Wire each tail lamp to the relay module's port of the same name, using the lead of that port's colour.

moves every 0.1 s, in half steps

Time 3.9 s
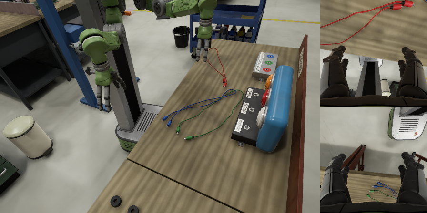C544 R432631407500600500531500595126t518426647i518574647m482574647r482426647e431592480 L542631485500600500469500405126t518574647i518426647m482426647r482574647e491584541

R499498502 L499498502
B501497499
B505490496
L498500501 B509479492
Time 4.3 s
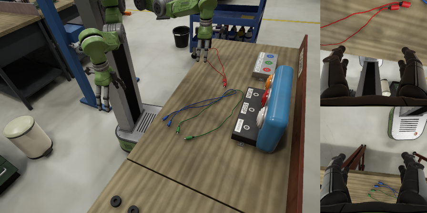C544 R431631405500600500532500595126t518426647i518574647m482574647r482426647e431592478 L542631483500600500468500405126t518574647i518426647m482426647r482574647e492584539

B514469488
R499506489 B518460485
B521452482
B523446480
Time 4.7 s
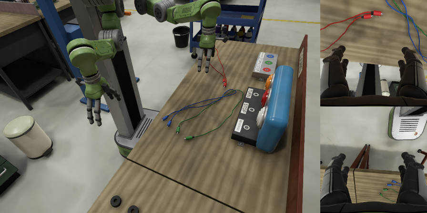C544 R427631384500600500537500593126t518426647i518574647m482574647r482426647e430592460 L541631457500600500463500407126t518574647i518426647m482426647r482574647e493584519

B525444479
B525443478
B525442478
B524444479
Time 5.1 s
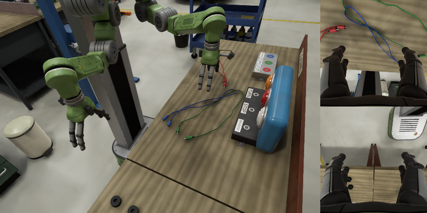C544 R420631358500600500542500591126t518426647i518574647m482574647r482426647e428592434 L538631423500600500458500409126t518574647i518426647m482426647r482574647e494584488

B522448481
B519455483
B517463485
B513472489
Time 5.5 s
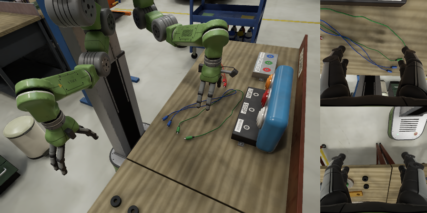C544 R412632337500600501547500588126t518426647i518574647m482574647r482426647e424592413 L534631397500600501453501412126t518574647i518426647m482426647r482574647e494584463

B508482493
B503492497
hold
hold
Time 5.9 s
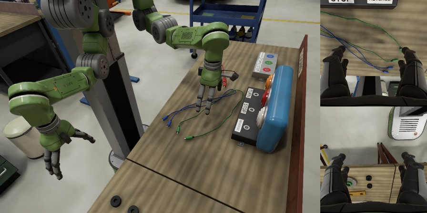C544 R411631335500600500548500588126t518426647i518574647m482574647r482426647e423592408 L534631393500600500452500412126t518574647i518426647m482426647r482574647e493584457

hold
hold
hold
hold
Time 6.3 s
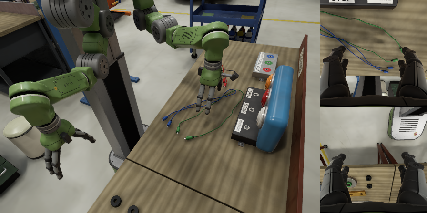C544 R411631335500600500548500588126t518426647i518574647m482574647r482426647e423592407 L534631393500600500452500412126t518574647i518426647m482426647r482574647e493584457

hold
hold
hold
L506494516498486499500t500495500i500505500m500505500r500495500
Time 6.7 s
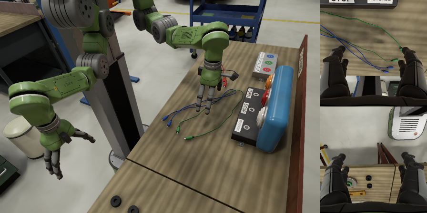C544 R411631335500600500548500588126t518426647i518574647m482574647r482426647e423592407 L534631394500600500453500412126t518574647i518426647m482426647r482574647e493584457

L515492529498472499500t500489500i500511500m500511500r500489500
L523492546498460501500t500488500i500512500m500512500r500488500
L529492562499452502500t500490500i500511500m500511500r500489500
L532492573500448500500t500493500i500511500m500511500r500489500
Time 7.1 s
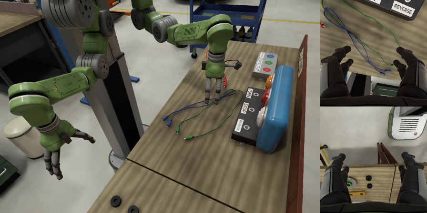C544 R411631335500600500548500588126t518426647i518574647m482574647r482426647e423592407 L539629404500600499483499401104t518560647i518440647m482440647r482560647e494586463

L532494573500448500500t500495500i500511500m500511500r500489500
L532496573500448500500t500495500i500511500m500511500r500489500
L532498573500448500500t500494500i500511500m500511500r500489500
L532500573500446500500t500493500i500511500m500511500r500489500
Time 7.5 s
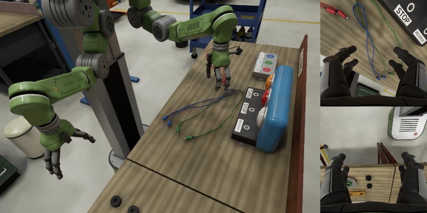C544 R411631335500600500548500588126t518426647i518574647m482574647r482426647e423592407 L546629419500600498522498402083t518553647i518453647m482453647r482547647e493588471

L532502573500446500500t500492500i500511500m500511500r500489500
L532502573500448500500t500491500i500512500m500512500r500488500
L531504575500448500500t500491500i500512500m500512500r500488500
L532506573500448500500t500491500i500512500m500512500r500488500e499504525
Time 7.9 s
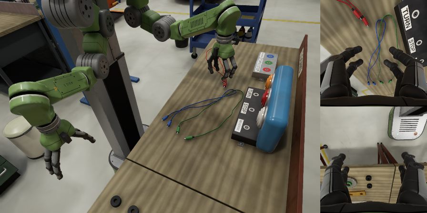C544 R411631335500600500548500588126t518426647i518574647m482574647r482426647e423592407 L554630435501600497558497419059t518542647i518467647m482467647r482533647e493591477

L534508574500448500500t500491500i500512500m500512500r500488500e502502523
L534510574502448501500t500488500i500506500m500506500r500493500e502506521
L532514573502446501500t500488500i500506500m500506500r500494500
L530518571502448501500t500487500i500504500m500504500r500496500
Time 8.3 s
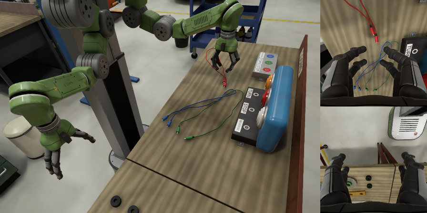C544 R411631335500600500548500588126t518426647i518574647m482574647r482426647e423592407 L561632450501600498585498447036t518528647i518476647m482476647r482523647e494592482

L530524571502448501500t500496499i500508498m500508498r500492498
L525530559502456501500t500487495i500522492m500522492r500478492
L520534547502464501500t500498500i500501500m500501500r500499500
L512532530502476501500t500491498i500508497m500508497r500492497
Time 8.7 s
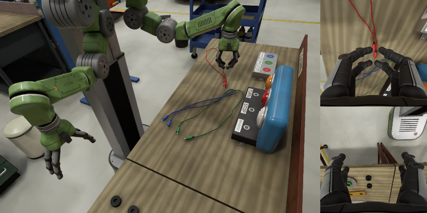C544 R411631335500600500548500588126t518426647i518574647m482574647r482426647e423592407 L567639461501600499597499475015t518519645i518488644m482488644r482512644e496597485

L504528516502486501500t500503503i500489504m500489504r500511504
L500516506t500502501
L499504502500498500500
hold
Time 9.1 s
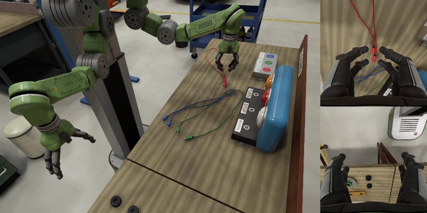C544 R411631335500600500548500588126t518426647i518574647m482574647r482426647e423592407 L567642462500600499598500480025t518521646i518480647m482480647r482520647e496599486

hold
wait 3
L496498501
hold
hold
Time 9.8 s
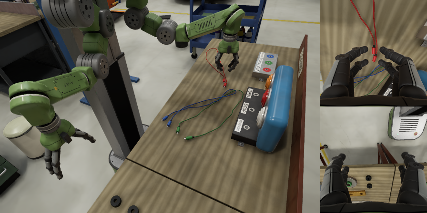C544 R411631335500600500548500588126t518426647i518574647m482574647r482426647e423592407 L567642462500600500598500479026t518521646i518479647m482479647r482520647e496599486

hold
L494508521500492500500
L489520540500484500500
L485532556500478500500
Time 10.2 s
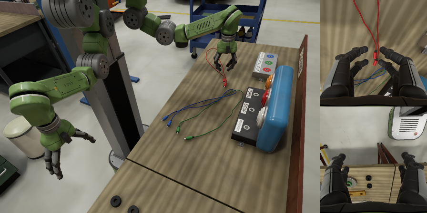C544 R411631335500600500548500588126t518426647i518574647m482574647r482426647e423592407 L566645468500600499599500487026t518521646i518479647m482479647r482520647e494600487

L483536562500476500500
L484540558500478500500
L487538546500482500500
L490536530502488501500
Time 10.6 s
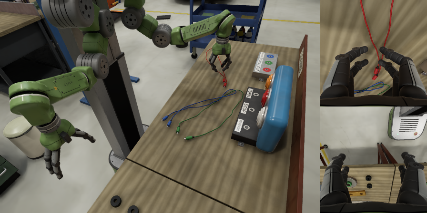C544 R411631335500600500548500588126t518426647i518574647m482574647r482426647e423592407 L563653479500600499600500502026t518521646i518479647m482479647r482520647e489605491

L494532515502494501500
L498526506
L499520504
L498514501
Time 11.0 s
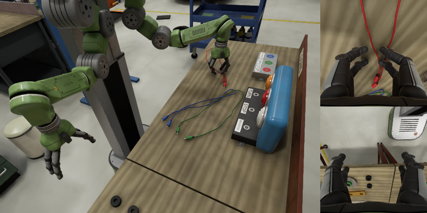C544 R411631335500600500548500588126t518426647i518574647m482574647r482426647e423592407 L562659480500600500600500504026t518521646i518479647m482479647r482520647e487607491

L498508499
L498504499r500501500
hold
hold
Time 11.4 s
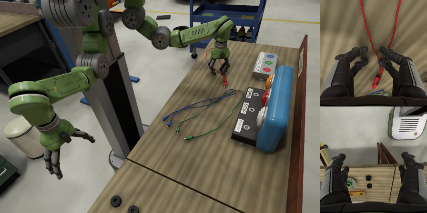C544 R411631335500600500548500588126t518426647i518574647m482574647r482426647e423592407 L562659480500600500600500503026t518521646i518479647m482479647r482520646e487608491

L507500491500506500500r500501500
L515498483500512500500
L520498472500520500500
L519498462500524500500
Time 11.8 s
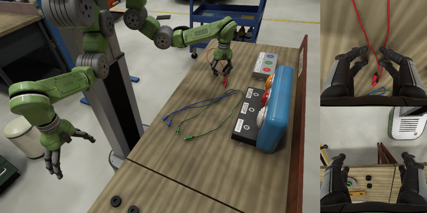C544 R411631335500600500548500588126t518426647i518574647m482574647r482426647e423592407 L566659475500600500600500493026t518521646i518479647m482479647r482521646e490607490

L513498454498526499500
L509498453498522499500
L503498459501516498500
L498498468501510498500
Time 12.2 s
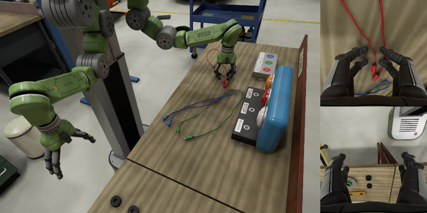C544 R411631335500600500548500588126t518426647i518574647m482574647r482426647e423592407 L567659466500600501598500478026t518521646i518479647m482479647r482521646e494606487

L497500481
L496502491
hold
hold
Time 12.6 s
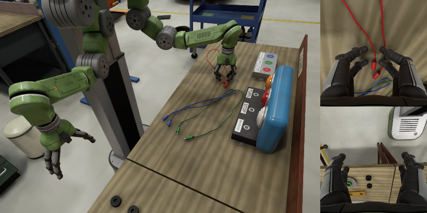C544 R411631335500600500548500588126t518426647i518574647m482574647r482426647e423592407 L567659464500600500597500478026t518521646i518479647m482480647r482521646e494606486

L498502501
Lm500499500
hold
L499500496500506500500
L501498490500512500500i500499500
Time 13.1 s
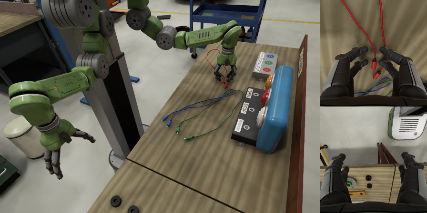C544 R411631335500600500548500588126t518426647i518574647m482574647r482426647e423592407 L567659463500600500597500475026t518521646i518479647m482479647r482521646e494606486

L500500492498510499500
L499502496
L498502499500500500500
hold
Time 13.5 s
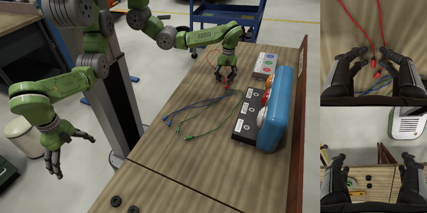C544 R411631335500600500548500588126t518426647i518574647m482574647r482426647e423592407 L567659462500600500596500472026t518521646i518479646m482479646r482521646e495606486

hold
hold
L498506501t500498500i500502500m500502500r500498500
L498510501t500492500i500508500m500508500r500492500
Lt500497499i500504499m500504499r500496499
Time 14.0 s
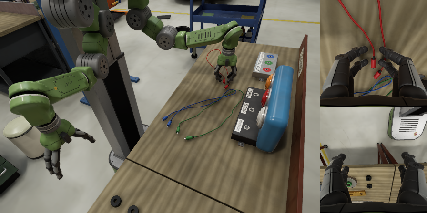C544 R411631335500600500548500588126t518426647i518574647m482574647r482426647e423592407 L567659462500600500596500472022t518518646i518480646m482480646r482519646e495606486

Lt500488495i500519493m500519493r500481493
Lt500477489i500534482m500534482r500466482
L501506502t500470483i500541473m500541473r500459473
Lt500477486i500532478
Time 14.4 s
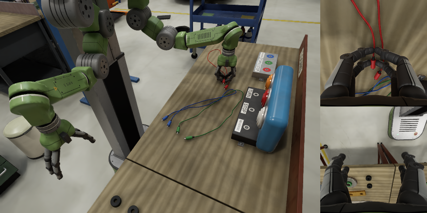C544 R411631335500600500548500588126t518426647i518574647m482574647r482426647e423592407 L567660462500600500596500472000t518508643i518495641m482488644r482511644e495606486

Lt500477486
hold
L499498502501500498500
L503472503504502493500
